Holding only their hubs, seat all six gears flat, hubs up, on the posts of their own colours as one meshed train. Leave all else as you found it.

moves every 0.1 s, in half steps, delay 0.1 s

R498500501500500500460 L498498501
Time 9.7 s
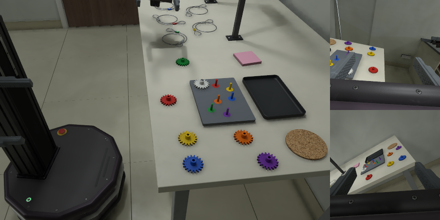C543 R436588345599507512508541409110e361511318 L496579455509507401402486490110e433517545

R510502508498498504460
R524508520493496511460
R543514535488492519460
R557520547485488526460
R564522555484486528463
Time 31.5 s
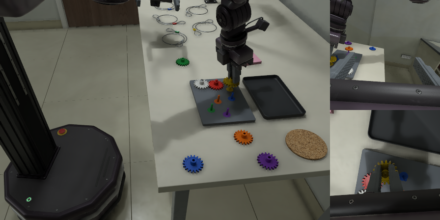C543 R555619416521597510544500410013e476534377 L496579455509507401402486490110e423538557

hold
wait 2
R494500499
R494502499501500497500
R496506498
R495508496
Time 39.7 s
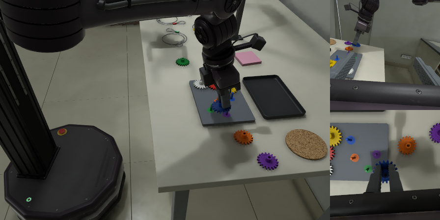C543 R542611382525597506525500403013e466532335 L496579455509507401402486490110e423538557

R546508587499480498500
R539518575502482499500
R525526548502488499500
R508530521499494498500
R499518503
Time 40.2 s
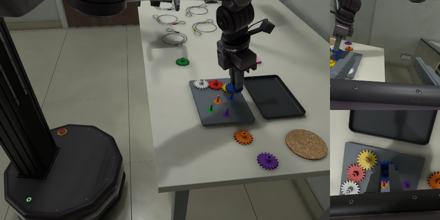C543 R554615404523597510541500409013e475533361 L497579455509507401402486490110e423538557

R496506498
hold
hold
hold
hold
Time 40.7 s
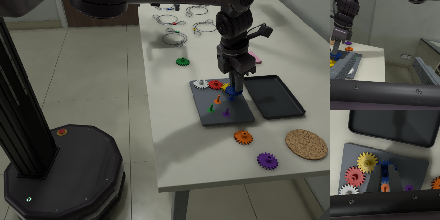C543 R555618405524597510542499409013e475534362 L496579455509507401402486490110e423538557

R495498496
hold
hold
R496498498
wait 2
R496500498496498509500
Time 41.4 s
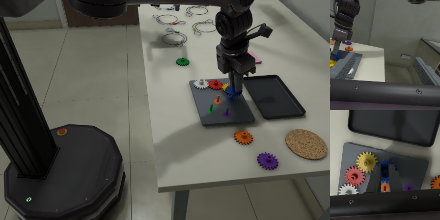C543 R555618404524597510542499409013e475534362 L496579455509507401402486490110e423538557

R494504499494498518500
R489512505494498518500e500490608
R489510502496498512500e497490586
R498490497495498508500e493494570
R501480494
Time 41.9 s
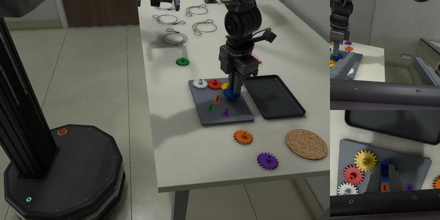C543 R554620405511599506544501410013e476532380 L497579455509507401402486490110e423538557

R497486495497500499500
R492498495
hold
hold
hold
hold
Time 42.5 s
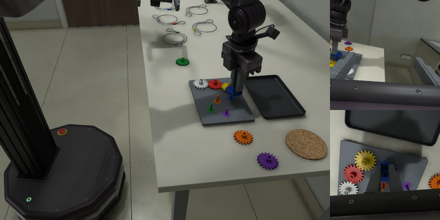C543 R555618405510599505544500410013e475531386 L496579455509507401402486490110e423538557

R492500498
R490500499
R488500500501500497500
hold
R493500497
R493504497
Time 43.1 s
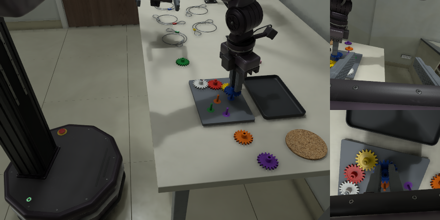C543 R554619405511599505544499410013e476530382 L496579455509507401402486490110e423538557

R493508500
R493510497
R493510497
R493510497
R493510497
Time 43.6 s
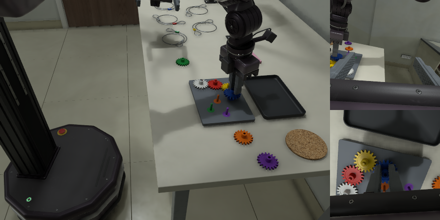C543 R554621405511599505544499410013e475532384 L496579455509507401402486490110e423538557

R493508497
R493508497
R493510497
R492508498
R492502498
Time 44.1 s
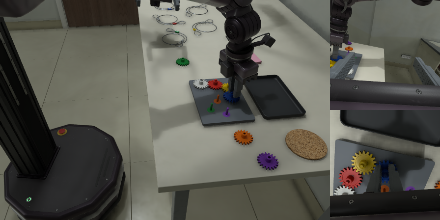C543 R554625405511599505544500410013e474535386 L496579455509507401402486490110e423538557

hold
hold
R493498497500500500517
Re502496496
hold
hold
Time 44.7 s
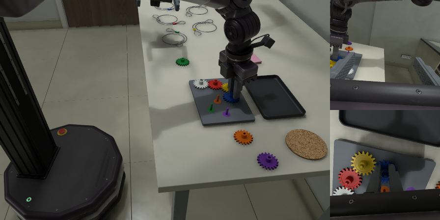C543 R554625405511599505544499410013e475534386 L496579455509507401402486490110e423538557

hold
hold
R492496498
hold
hold
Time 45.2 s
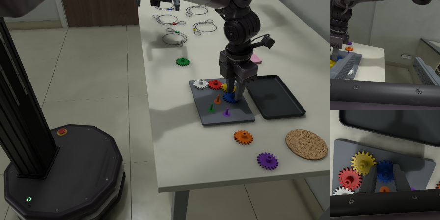C543 R554625405511599505544499410030e475534385 L496579455509507401402486490110e423538557

hold
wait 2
R491498496
hold
R492496495
hold
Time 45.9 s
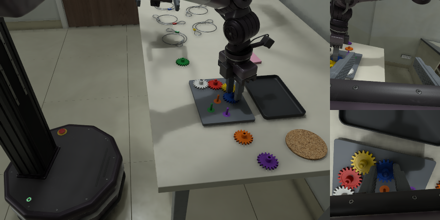C543 R554625405511599505544499410030e475533384 L496579455509507401402486490110e423538557

hold
hold
Re500492496
Re503482489
Re503476489
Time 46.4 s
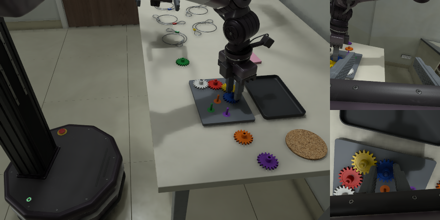C543 R554625405511599505544499410030e475532383 L496579455509507401402486490110e423538557

Re501478494
Re503480501
Re499484503
hold
hold
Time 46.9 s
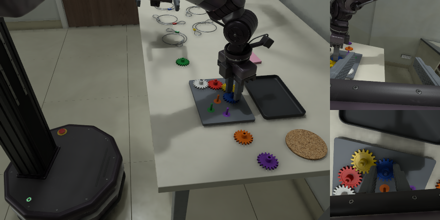C543 R553625405511599505544499410030e476524380 L496579455509507401402486490110e423538557

hold
R496496498502500499510
R495480496502502499500
R497460488501504497500
R500452462501512497500e504478460
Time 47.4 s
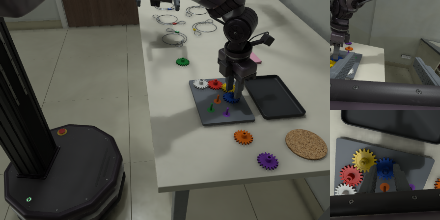C543 R553622404512599505543500410030e477522378 L497579455509507401402486490110e423538557

R502456435501520494500e500490434 Le505502497
R502470415503522493500e497498422
R504484404502524492500e493500424
R502502403502524492500
R505502408502524492500
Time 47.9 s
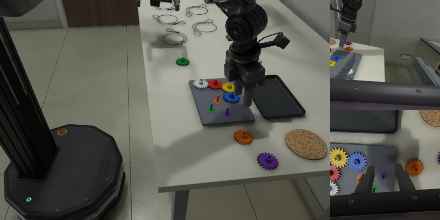C543 R555614384519598504525499403040e476518360 L496579455509507401402486490110e424537557

R504512418503522493500
R501522433503518493500
R500528458501514494500
R498526482501510497500
R498516497
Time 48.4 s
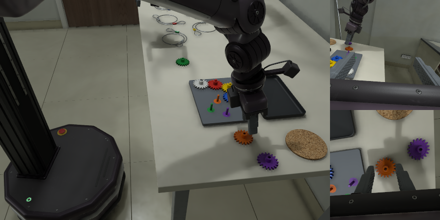C543 R556620367525597502508500400040e472520347 L496579455509507401402486490110e424537557

hold
hold
hold
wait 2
R499500498
R500500500
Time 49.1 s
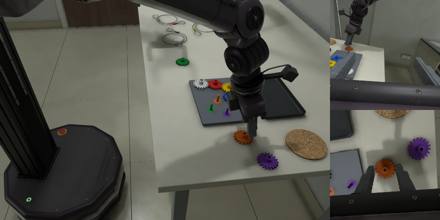C543 R556621367525597502507500400040e472522347 L496579455509507401402486490110e424537557

hold
hold
hold
R497514499502500499492
R497528499
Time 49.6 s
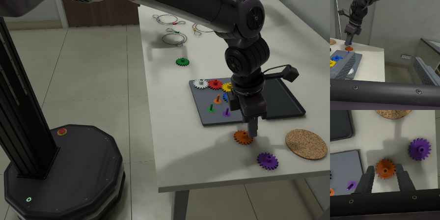C543 R557621367525597502507500400040e473522348 L496579455509507401402486490110e424537557

R497530499
R497522499499500498500
R497512499
R497502499
hold
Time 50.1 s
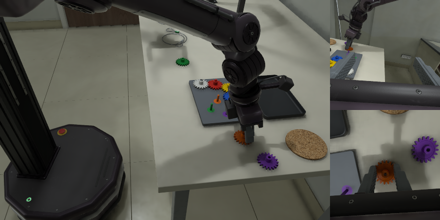C543 R557628367526597502507500400032e473526349 L496579455509507401402486490110e424537557

R497498499500500500468
hold
hold
R496500498
hold
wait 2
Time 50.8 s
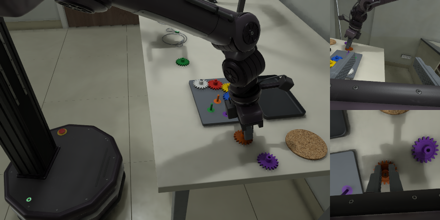C543 R557628367526597502507500400013e473526349 L496579455509507401402486490110e424537557

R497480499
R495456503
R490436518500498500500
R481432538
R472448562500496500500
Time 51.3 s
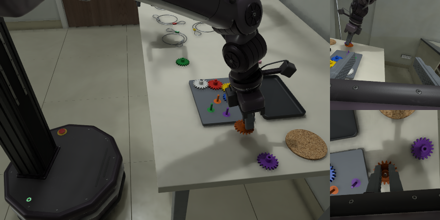C543 R556618370526597502508500400013e472521347 L496579455509507401402486490110e424537557

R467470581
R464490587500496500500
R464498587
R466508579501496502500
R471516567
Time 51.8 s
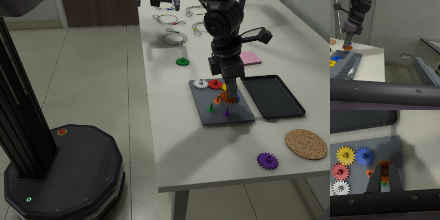C543 R547613393526596503511500401013e473516349 L496579455509507401402486490110e424537557

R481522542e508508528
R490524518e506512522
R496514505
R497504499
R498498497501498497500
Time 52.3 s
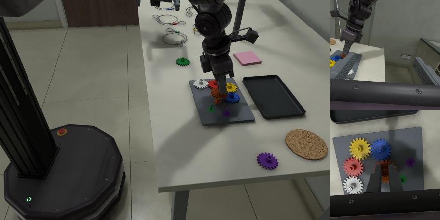C543 R544618401525597503512500401013e475518355 L496579455509507401402486490110e424537557

hold
R497498499500500500500
hold
hold
hold
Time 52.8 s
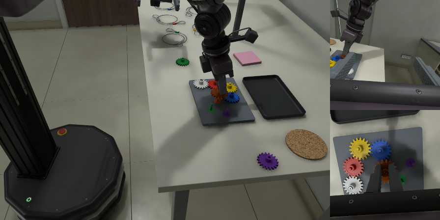C543 R544618401526597503512500401013e474518355 L496579455509507401402486490110e424537557

R496500498
R493500497
hold
R497500499
R499504498
R499508498
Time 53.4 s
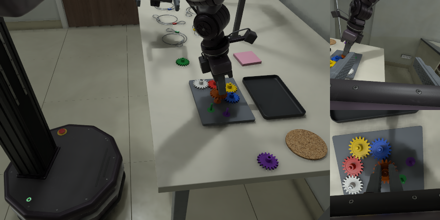C543 R543618401526597503512500401013e474518354 L496579455509507401402486490110e424537557

R497510499
R497512499
R497510499
R497510499
R497510499
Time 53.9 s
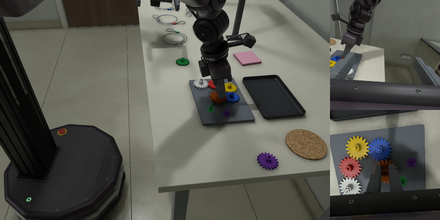C543 R543622401526597503512500401013e475520355 L496579455509507401402486490110e424537557

R498510497
R498510497
R497510499
R497506499
hold
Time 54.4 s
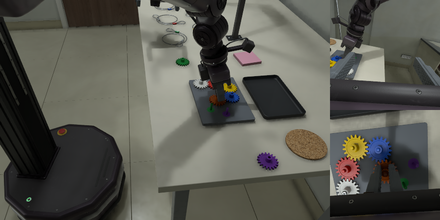C543 R543625401526597503512500401013e475522355 L496579455509507401402486490110e424537557

hold
R499500498500500500517
hold
R496498498
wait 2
R499498498
hold
